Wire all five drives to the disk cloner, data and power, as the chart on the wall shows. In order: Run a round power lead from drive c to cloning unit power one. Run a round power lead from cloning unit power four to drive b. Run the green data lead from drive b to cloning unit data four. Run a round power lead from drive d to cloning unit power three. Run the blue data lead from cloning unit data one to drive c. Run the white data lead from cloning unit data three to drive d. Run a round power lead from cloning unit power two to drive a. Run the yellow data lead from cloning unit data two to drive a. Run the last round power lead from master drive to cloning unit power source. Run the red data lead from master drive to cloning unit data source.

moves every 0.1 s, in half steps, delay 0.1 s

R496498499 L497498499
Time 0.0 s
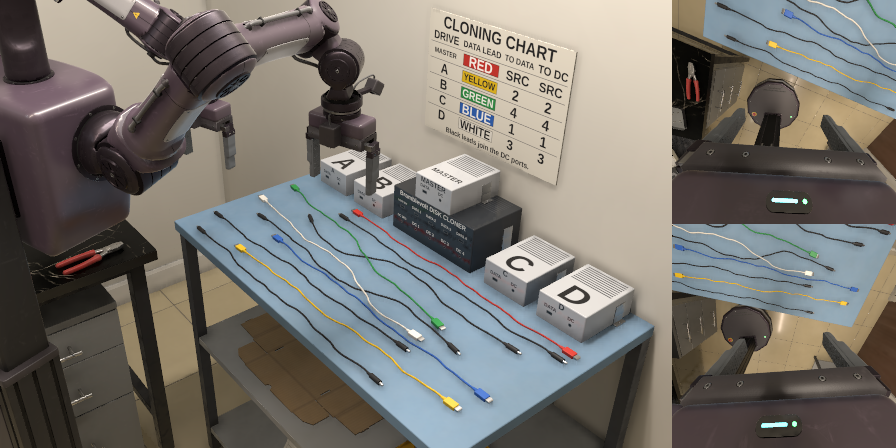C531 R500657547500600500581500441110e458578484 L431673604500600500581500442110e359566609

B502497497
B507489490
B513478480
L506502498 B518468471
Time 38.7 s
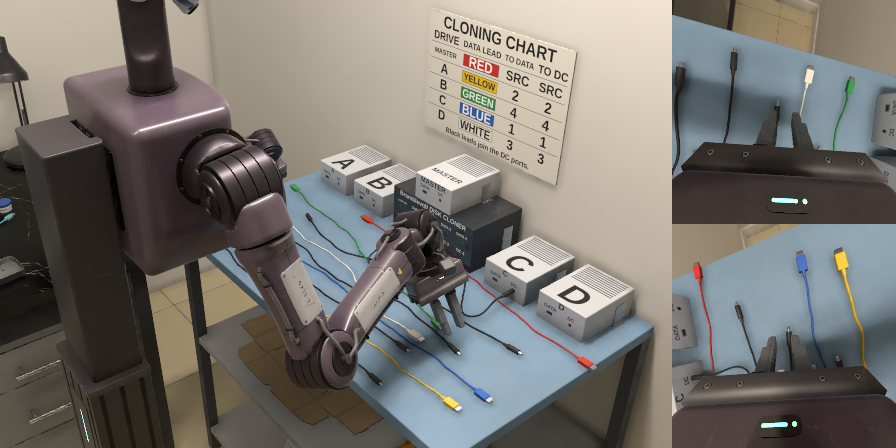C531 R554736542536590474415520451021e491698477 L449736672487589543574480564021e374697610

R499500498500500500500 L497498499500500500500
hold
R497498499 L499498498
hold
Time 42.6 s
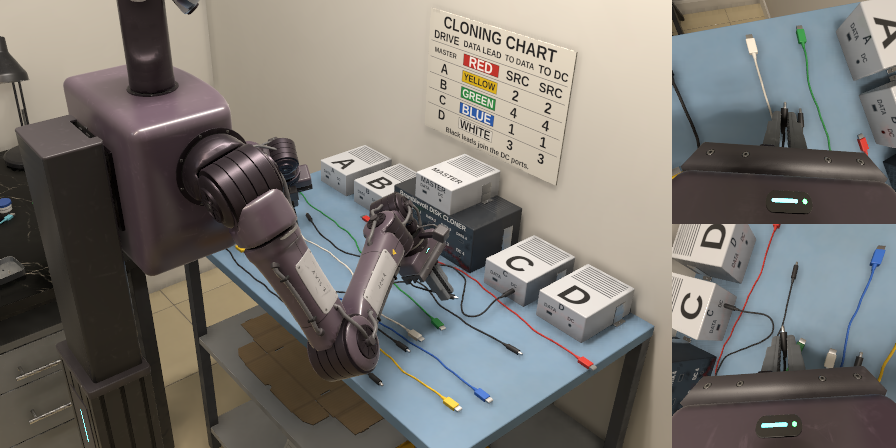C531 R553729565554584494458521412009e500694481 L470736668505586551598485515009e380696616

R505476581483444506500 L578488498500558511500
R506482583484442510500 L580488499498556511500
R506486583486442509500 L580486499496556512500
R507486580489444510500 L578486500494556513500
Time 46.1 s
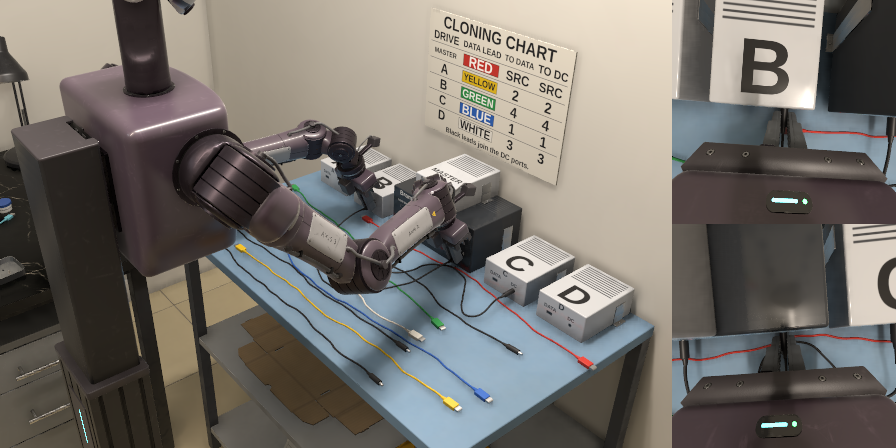C531 R564741612532591524561500420009e507684521 L518742674532592525561500420009e422688623

R505498502 L503496503
R497498497503500497512 L497496497503500497512
L497496497
R497498497 L497496497501500497500
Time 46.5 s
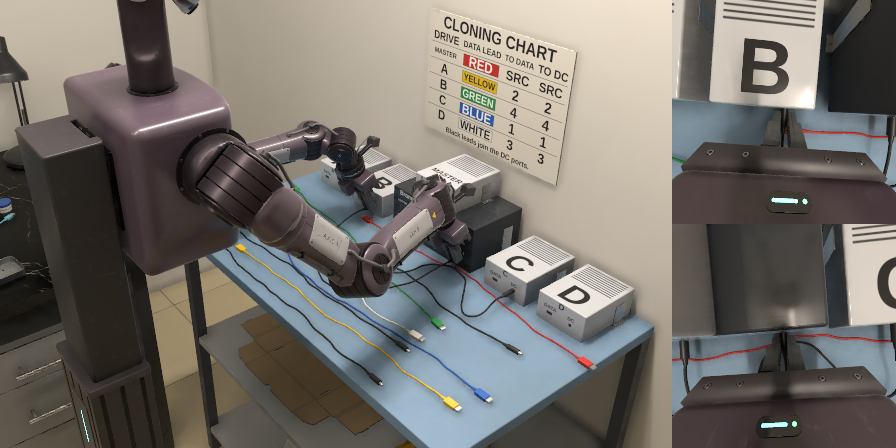C531 R564741612533591525560500420009e507685520 L518742674532591525561501420009e420689623

hold
hold
hold
R497494497 L497496497
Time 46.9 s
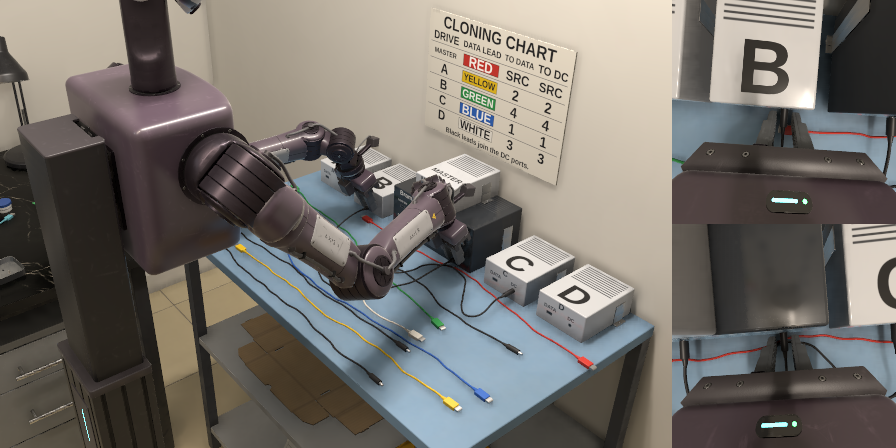C531 R564741613533591525560500420021e507686519 L518742674533591525561500420021e419689623

R495484493 L494486496
R490472491 L489472493500498500500
R483450487 L477460495500492500500
R478430480500504500500 L462454501500482500500
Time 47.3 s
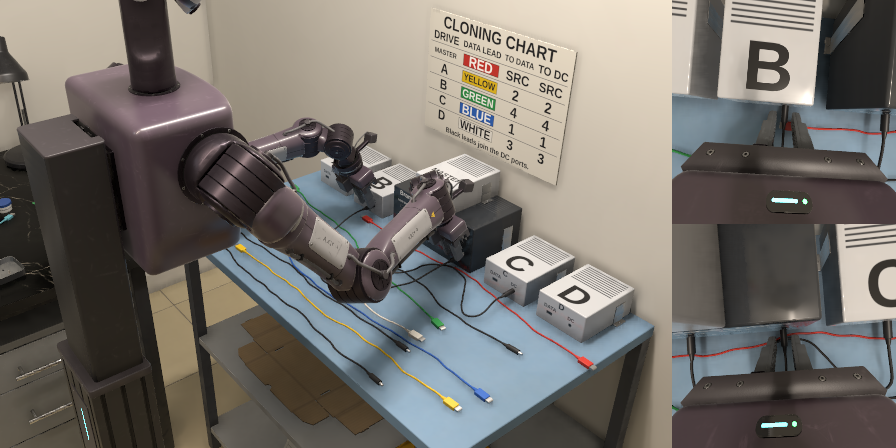C531 R563737611534591525560500420021e506687518 L516738673533591526562500421021e418690622

R477426470500514500500 L445456513500468500500
R475438460500524500500 L432464524500456500500
R476458451500538500500 L425476533500446500500
R480478443502550499500 L420486539500442500503
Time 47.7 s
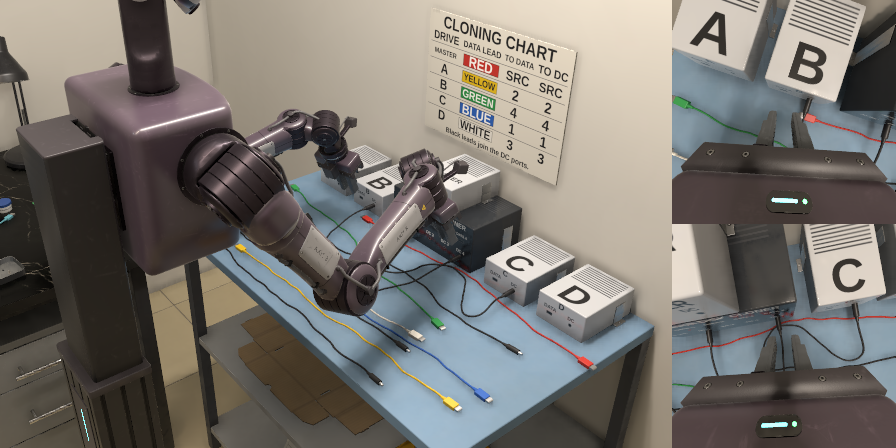C531 R558722604537590521549500413021e501691516 L503729677525591534581500441021e414694618

R483494440505558496500 L420492545502440499500
R484500438508560493500 L422496549503438497500
R484502436509560490500 L428504553503438497500
R484506438512560492503 L434512559501438497500
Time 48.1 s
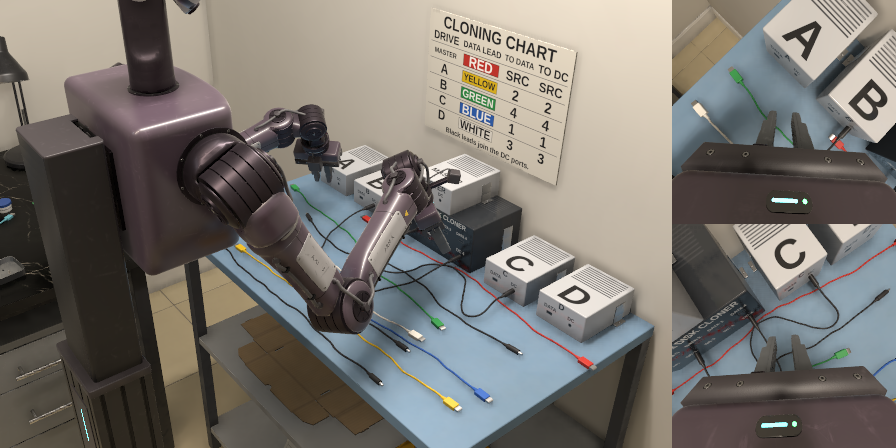C531 R554721591546588507508504400021e498695508 L486728688509590543599498483024e406695619

R488514441513560493500 L440518566501440497500
R490520442513560495500e506500470 L445522566499442498500
R491526444514560497500 L449522560498446501500
R489532445516560498500 L458518551498454501500
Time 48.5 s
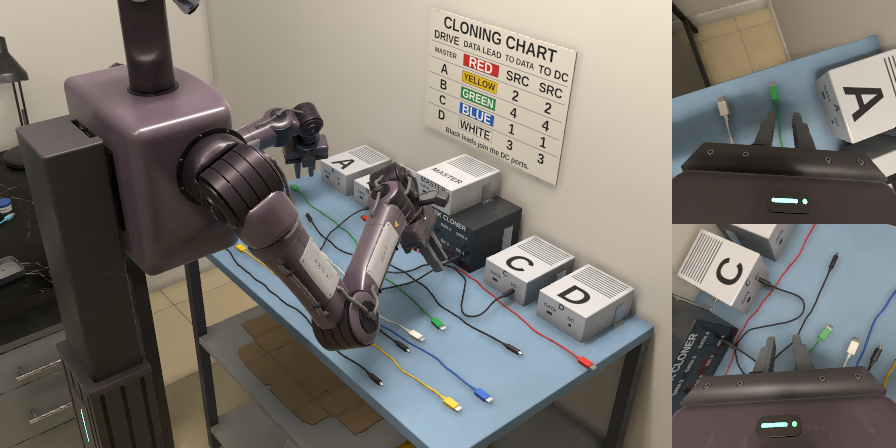C531 R552724579551586493464514408024e501695498 L473733703490590542596497529024e405691626

R489534445515560499500 L470510536500468500500
R491534446513558502500 L481504519500480500500
R492530452509552507500 L489500506500490500500
R492526458505546509500
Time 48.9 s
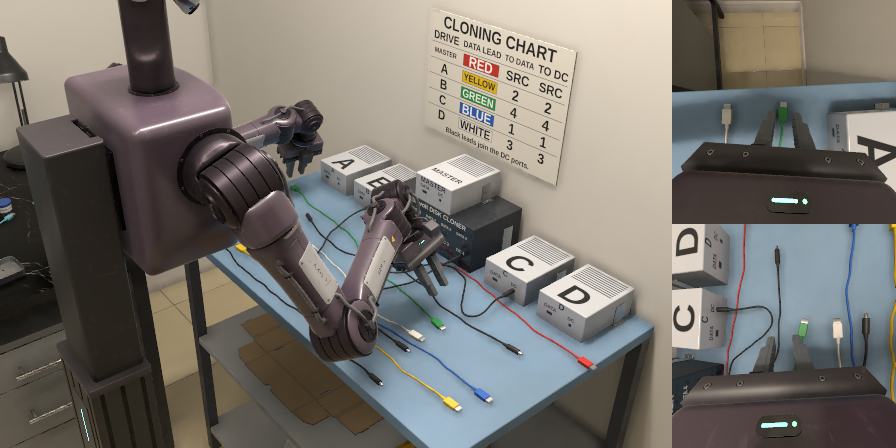C531 R550732567544588481427522435024e500696492 L468736710481591538587498549024e408687630

R494518470503532508500
R495510480500520506500
R499504490
R499500496500502500500
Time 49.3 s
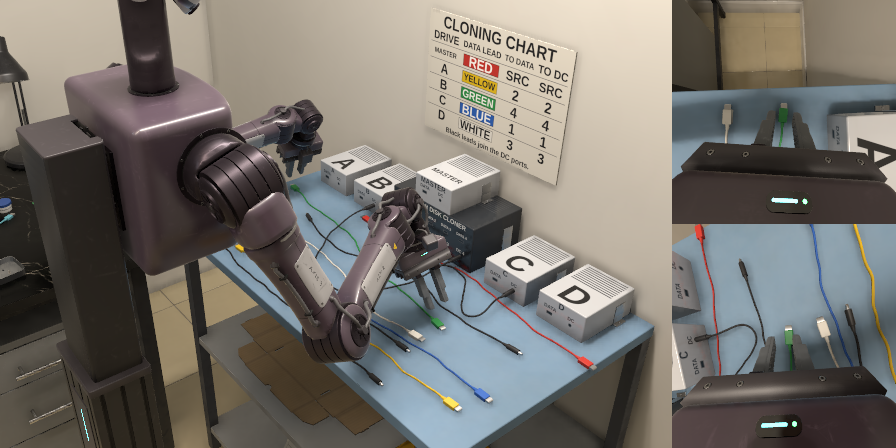C531 R548736562534590473414519453024e497697492 L467736710481591538587498550024e408687630

hold
L499498498
R499502498 L499500498
R501510497498500505500 L499510498
R501520497493500511500 L499520496501500502500
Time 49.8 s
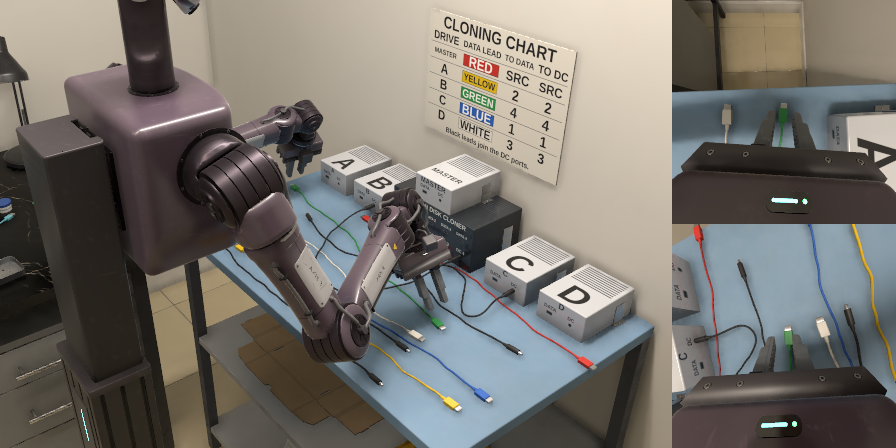C531 R548736562534590473414519453024e497697492 L467736710481591538587498550024e409687630

R502532499488498515500 L499532496499500503500
R501540497485498518500 L499538498499500503500
R499534498488498515500 L499534498
R497524499493500509500 L499522498498500501500
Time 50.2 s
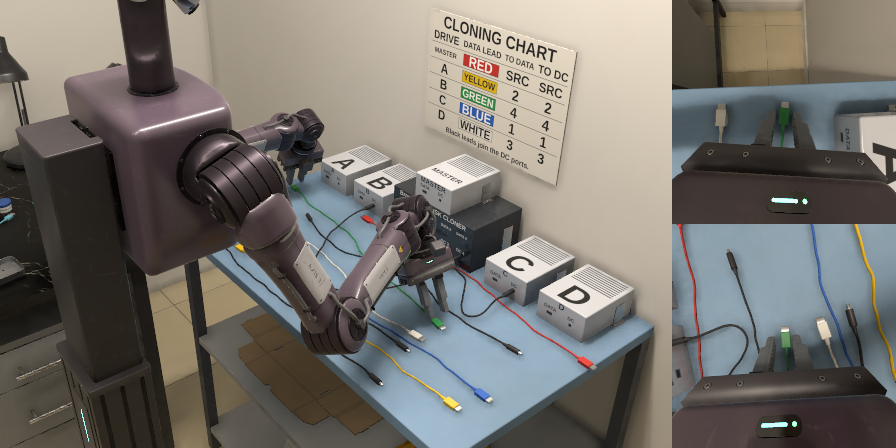C531 R549743562525591466413506451024e496698499 L467743710479591537587499549024e410687630

R499514496 L499512496
R499508496501500502500 L499506496
hold
R499500498
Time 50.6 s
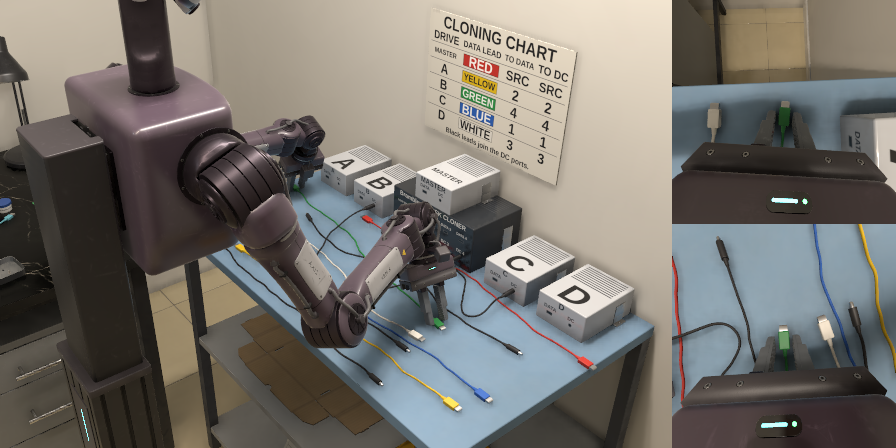C531 R549747562521591463413500451024e496697501 L468747710479591536587500550024e411686630

R499500498500500500476 L499498498502500499476
hold
hold
hold
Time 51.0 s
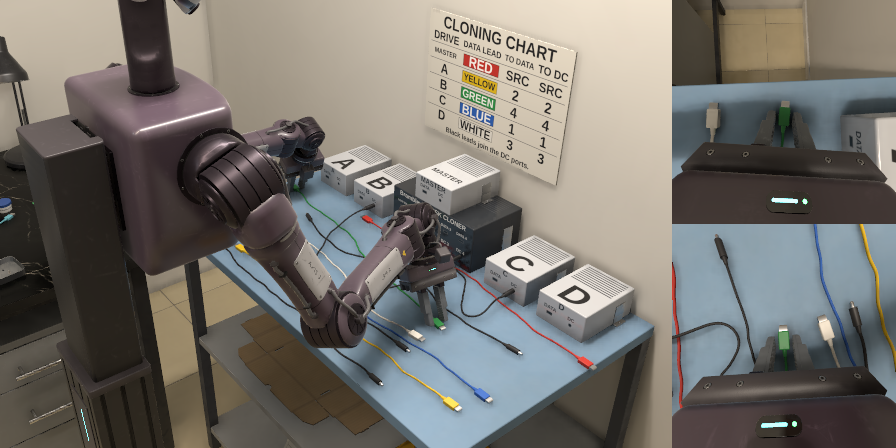C531 R549747562520591463413500451024e496697501 L468747710479591537587500549024e411687630

hold
hold
hold
hold
R498488501501498497500 L500488494500502500500
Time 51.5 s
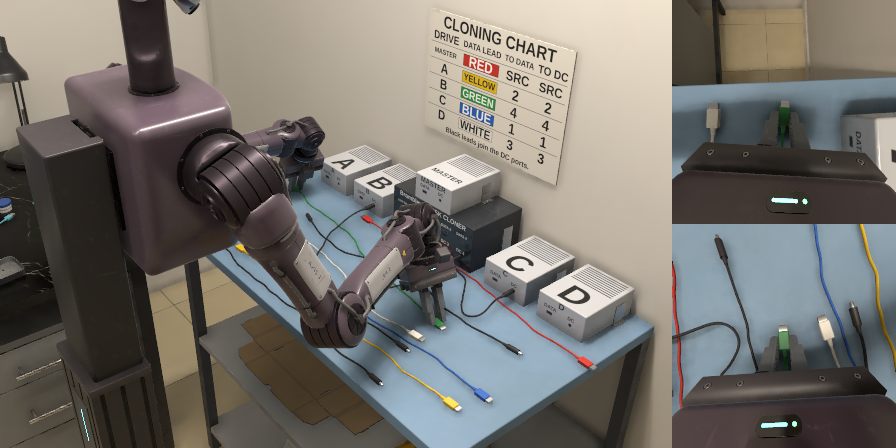C531 R549747562520591463413500451015e496697501 L468747710479591537587500550015e411687630

R495478504504494494500 L503478490500506500500
R493464511510486486500 L509466482502512499500
R493452517512478481500 L514458474501520497500
R497444527512468479500 L522460460501530497500
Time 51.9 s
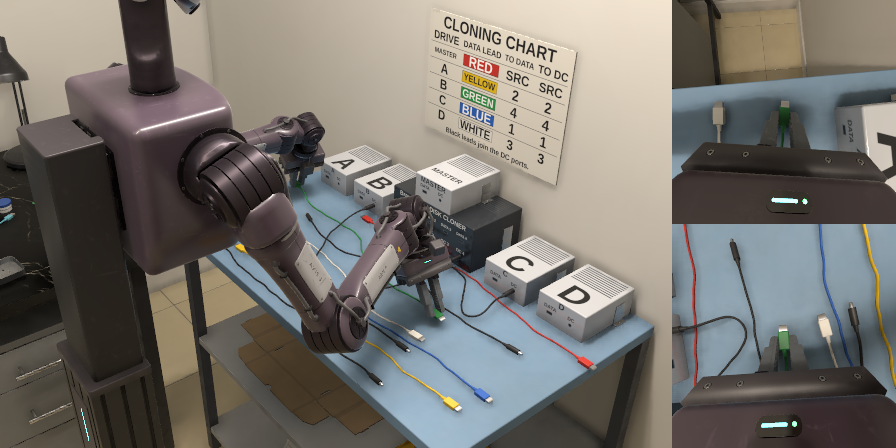C531 R548741564530590469417509445015e496698498 L469742708482590539590499543015e409688629

R500444536509458478500 L529468450504540499500
R504448541501450485500 L533480444504550499500
R507452544493444492500 L537490442502556499500e477516478
R510454547489442498500 L542492445501558502500
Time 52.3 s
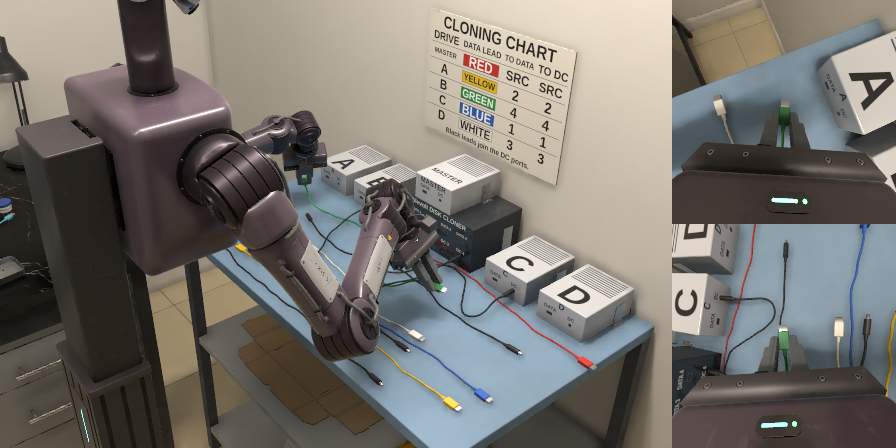C531 R548730573549586486442520421015e501695492 L476736697498590544599497511015e402693624

R511458549486444503500 L546490450501558502500
R512466551486444503500 L554488455499558503500
R512476553487442505500 L561486462497558503500
R516486556487442507500 L562486465497558503500
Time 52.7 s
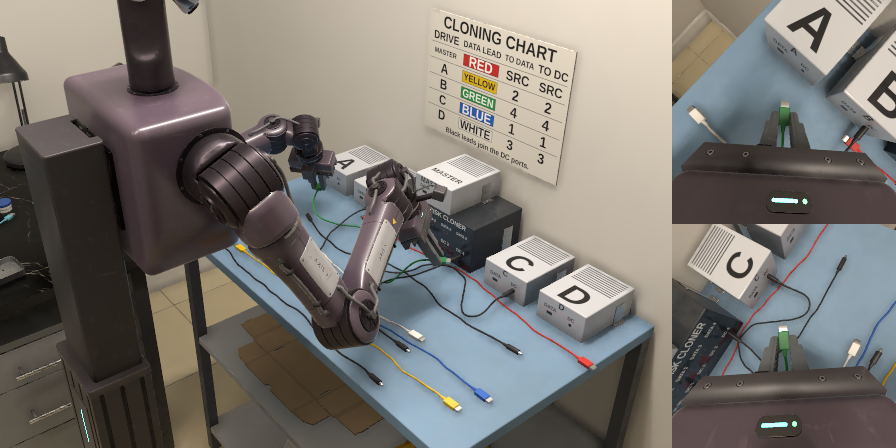C531 R551722584551586500482511402015e501695498 L487734687515590541594499467015e401695620

R515492560488442508500 L561488468499556503500
R515496560488444508500 L556498472499552503500
R514500559490444508500 L548512481498546501500
R517508553496446506500e512478551 L537526491499534498500
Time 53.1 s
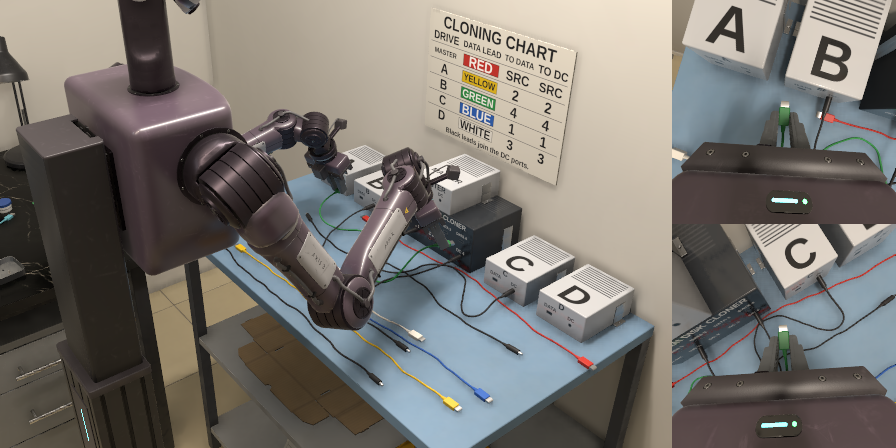C531 R555720598543590512525501403015e498694510 L500733681528591531573500432015e409694619

R517520549499452503500e523476534 L525534498499524498500
R515530537501462502500e527478516 L513532502500514500500
R514536523500472500500e525482504 L507520502502508499500
R512532509502482499500e520486497 L502510499
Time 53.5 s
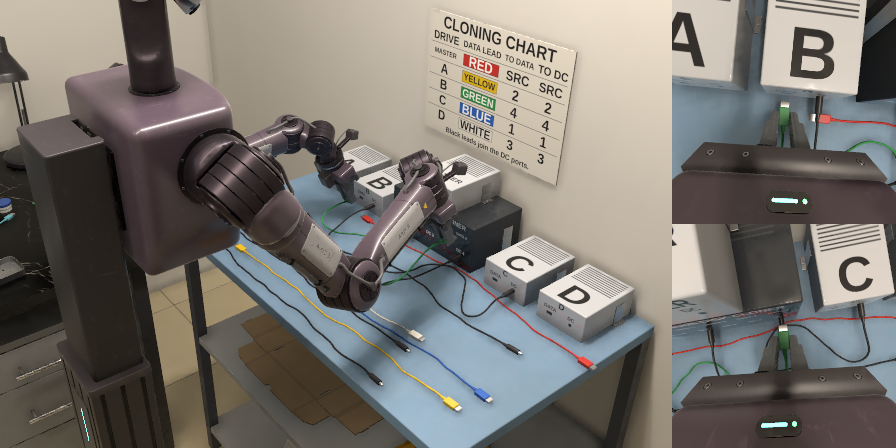C531 R559726608535591523555500417015e502690517 L505741681533591526561500421015e412692622

R507522502502490499500
R503510497 L497498497
hold
hold
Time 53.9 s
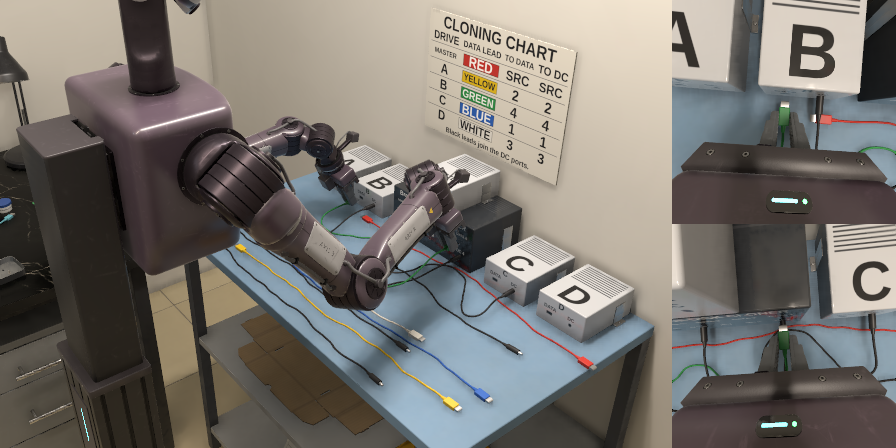C531 R560730609533591526561500421015e504689516 L505742681534591526560500420015e411692623

hold
R499498498
hold
hold
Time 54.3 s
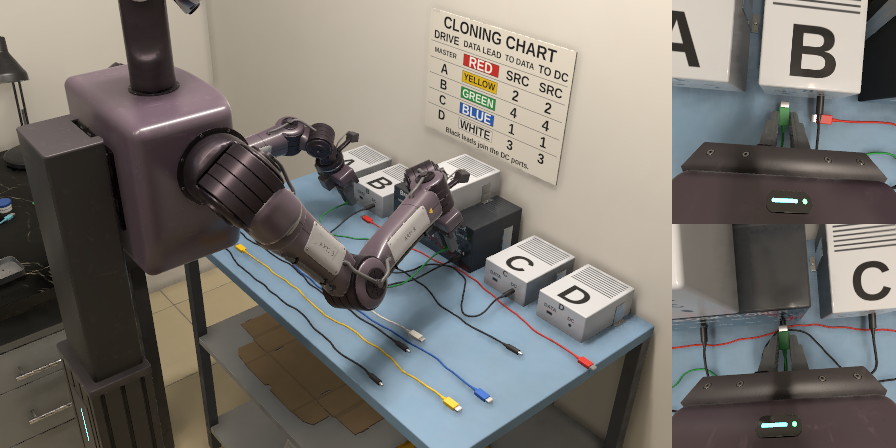C531 R560730609533591526561500420015e504689516 L505742681534591526560500420015e411692623

hold
hold
hold
hold
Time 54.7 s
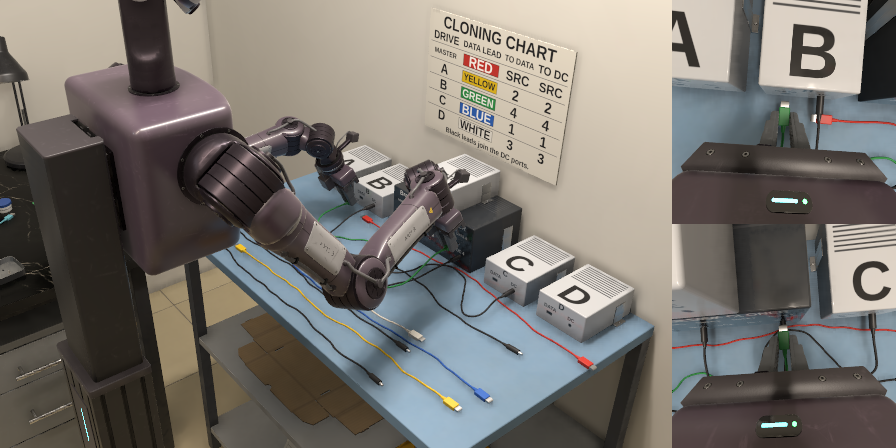C531 R560730609533591526561500420015e504689516 L505742681534591526560500420015e411692623

R504498505 L505498502
R510496509 L511496507
R514496510 L514496510
R513498508 L514498510
